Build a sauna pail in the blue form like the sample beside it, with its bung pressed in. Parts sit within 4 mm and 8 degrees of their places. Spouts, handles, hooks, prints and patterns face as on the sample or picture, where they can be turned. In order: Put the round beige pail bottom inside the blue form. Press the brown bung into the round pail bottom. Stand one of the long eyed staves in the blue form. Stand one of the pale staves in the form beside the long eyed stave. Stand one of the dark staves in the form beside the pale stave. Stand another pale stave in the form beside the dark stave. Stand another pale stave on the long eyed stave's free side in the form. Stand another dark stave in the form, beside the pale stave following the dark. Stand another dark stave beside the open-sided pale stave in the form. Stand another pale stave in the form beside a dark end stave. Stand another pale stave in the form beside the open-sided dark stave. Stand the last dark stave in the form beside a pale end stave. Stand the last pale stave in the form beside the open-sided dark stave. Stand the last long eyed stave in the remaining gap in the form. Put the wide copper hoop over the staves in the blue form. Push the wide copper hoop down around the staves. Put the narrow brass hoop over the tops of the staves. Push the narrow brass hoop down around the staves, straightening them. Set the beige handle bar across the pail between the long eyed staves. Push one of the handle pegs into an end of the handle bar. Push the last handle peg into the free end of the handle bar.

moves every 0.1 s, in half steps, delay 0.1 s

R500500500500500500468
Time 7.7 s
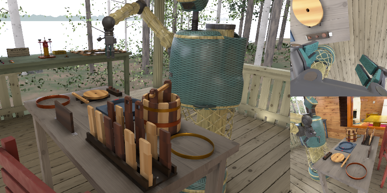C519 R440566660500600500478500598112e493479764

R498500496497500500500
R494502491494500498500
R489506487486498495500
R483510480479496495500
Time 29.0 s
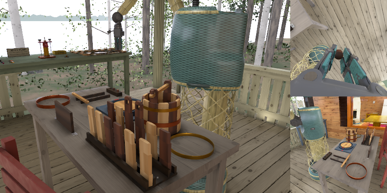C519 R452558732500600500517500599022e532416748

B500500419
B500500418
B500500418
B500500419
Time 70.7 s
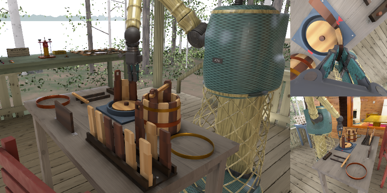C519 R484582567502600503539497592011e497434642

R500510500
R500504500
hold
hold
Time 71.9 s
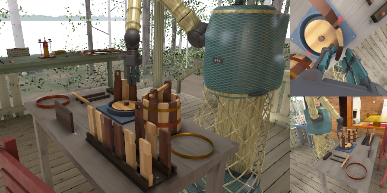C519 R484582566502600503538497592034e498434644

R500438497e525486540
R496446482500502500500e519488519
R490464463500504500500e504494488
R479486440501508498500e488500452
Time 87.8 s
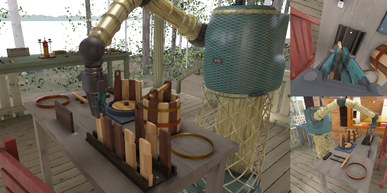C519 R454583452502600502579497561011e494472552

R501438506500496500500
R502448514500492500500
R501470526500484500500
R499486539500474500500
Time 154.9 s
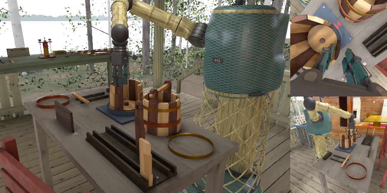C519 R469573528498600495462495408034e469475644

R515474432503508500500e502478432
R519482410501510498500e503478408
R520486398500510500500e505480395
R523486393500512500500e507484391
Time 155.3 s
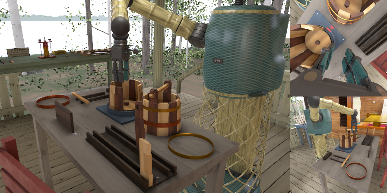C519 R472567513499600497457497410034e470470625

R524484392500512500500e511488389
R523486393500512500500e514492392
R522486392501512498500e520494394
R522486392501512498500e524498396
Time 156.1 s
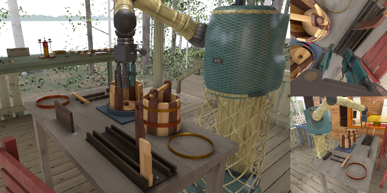C519 R481561467500600500441500419034e480469579

R523492393500512500500e540518401
R522494392500512500500e545524401
R522498392500512500500e547530401
R522502392500512500500e551536399
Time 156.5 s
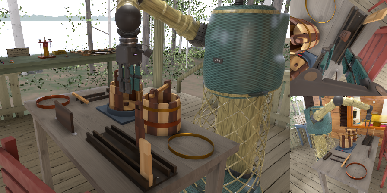C519 R486559443501600501434501425034e489475557

R520506394500512500500e556542400
R519514395500512500500e562552401
R519532400500514500500e563566403
R518550407500514500500
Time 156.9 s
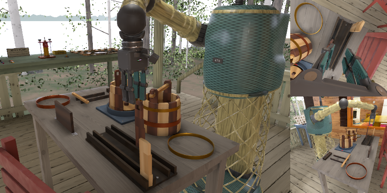C519 R490560423502600502428503430034e499483540

R516554417499512502500
R512550429499508502500
R508538449499506502500
R505526466499506502500
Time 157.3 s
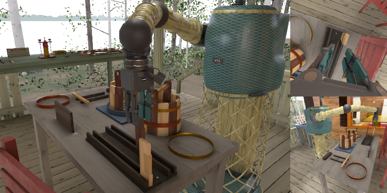C519 R494571403503600502422504437034e517503518

R501512486
hold
hold
hold
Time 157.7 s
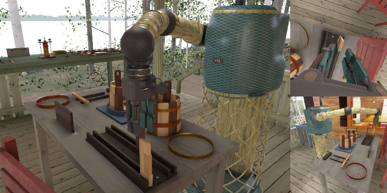C519 R495574400502600502421503439034e519505516

R505512494500498500500
R508524489
R510538490499498502500
R505546494
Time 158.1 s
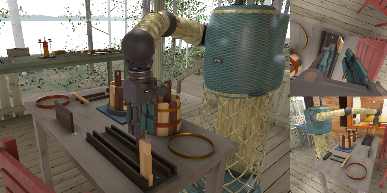C519 R496577399502600502421503438034e521508515

R501540498
R501526498
R501512498
R502504501
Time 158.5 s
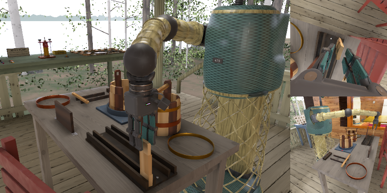C519 R496585398502600501422502438034e521512514

hold
hold
R500500500500500500466
hold
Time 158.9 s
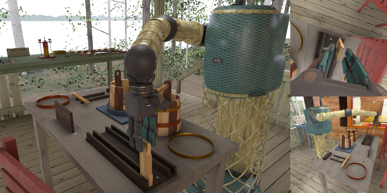C519 R496585398502600501422502438034e521511514

hold
hold
R500498500
R500484500
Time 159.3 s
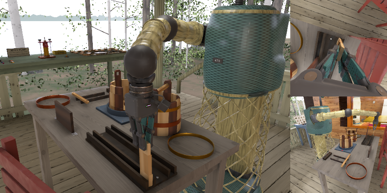C519 R496585398502600501422502438011e521511514

R500468500
R499448502
R498436506500502500500e494468508
R486442519500508500500e474462523
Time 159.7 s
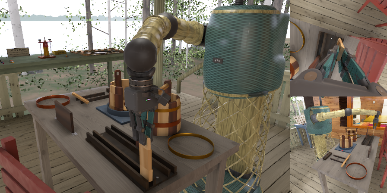C519 R496577398501600501422502438011e521506515

R474460536501516498500
R456470557501524498500
R448476576500532500500
R447474590500536500500
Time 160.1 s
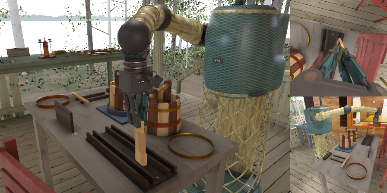C519 R489569407501600501414502449011e508494527

R454474597501538498500e425438594
R461474601501538498500
R466476601501538498500
R474476604501538498500
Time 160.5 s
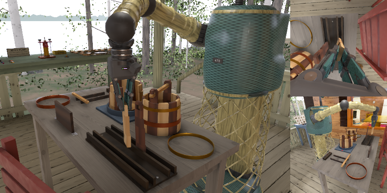C519 R480564428502600500403502475011e494480548

R480476606501538498500e459440597
R487476607503538500500e467442597
R490476606503536500500e475442596
R494476607501536498500e482442596
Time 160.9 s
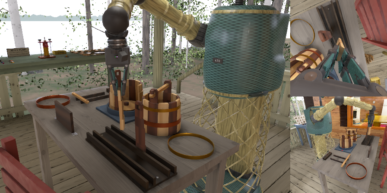C519 R476559451502600499400502504011e487466569

R498476608501538498500e488444598
R503474608503538500500e494446597
R506474608503538500500
R510476606501538498500
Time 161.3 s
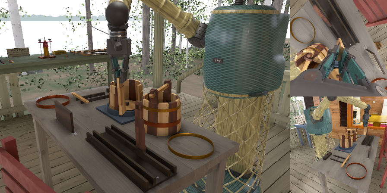C519 R475555471502600498404502528011e485457585

R513476608501538498500
R514476607503538500500e512454595
R517476606503538500500e515458595
R518476605503538500500e522460595
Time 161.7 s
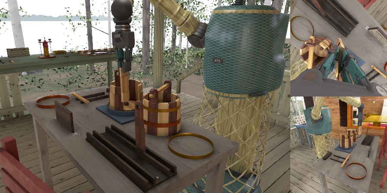C519 R478550495502600498416503553011e487446606

R520476606501538498500e527462596
R520476601503536500500e529466593
R521480594503534500500
R517494575503530500500
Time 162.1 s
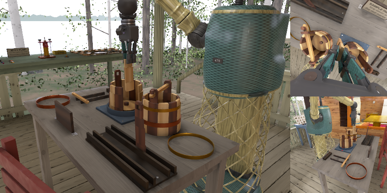C519 R483545520502600497436503577011e494436632

R511510553503528500500
R506538529503528500500
R503562512500528500500e497500480
R500584503500530500500e488506462
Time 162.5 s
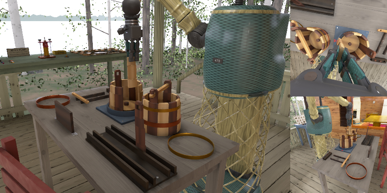C519 R485550530502600498454503589011e496434635

R500596500500532500500e487508446
R497590498500530500500e490510443
R491572496499524502500e491510451
R485548494499514502500e489512465
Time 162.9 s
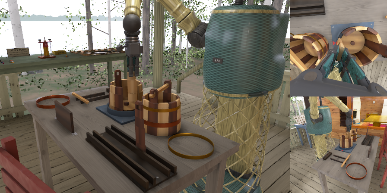C519 R484569530501600497475503597011e493436624

R479528492
R485512494
hold
hold
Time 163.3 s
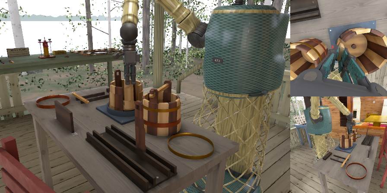C519 R481575529501600497479503598011e492438621

R503498500
R501502498
R498514499500504500500
R496526499502510501500
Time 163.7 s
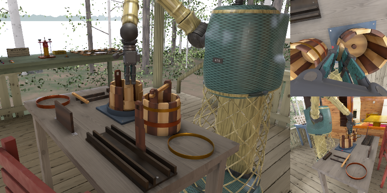C519 R481575528501600497479503598011e492438620

R494534501502510501500
R496534502500508500500
R497528500e491512489
R499520502500504500500e493510493
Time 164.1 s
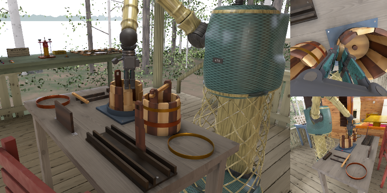C519 R480581529500600498485502599011e491439615

R500510500
R500502500
hold
hold
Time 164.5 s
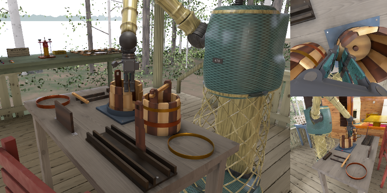C519 R480584529500600498486503599011e490441614

hold
R500500500500500500523
hold
hold
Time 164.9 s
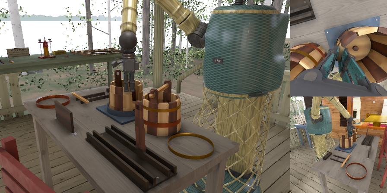C519 R480584529500600497486503599011e490441614

hold
R501496498
R501484498
R502468501
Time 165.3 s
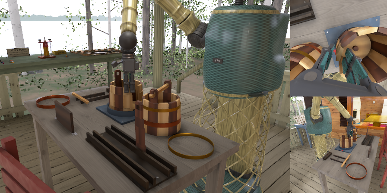C519 R480584529500600497486503599034e490440615

R502448501
R502434497500498500500e514480535
R503442485500490500500e507490525
R503460472500482500500e501500506
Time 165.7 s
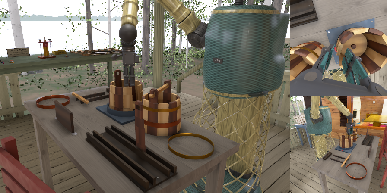C519 R480572528500600497485503599034e493437621

R505478459502474501500e492510487
R509488450502468501500
R508490444500464500500
R510490443500462500500
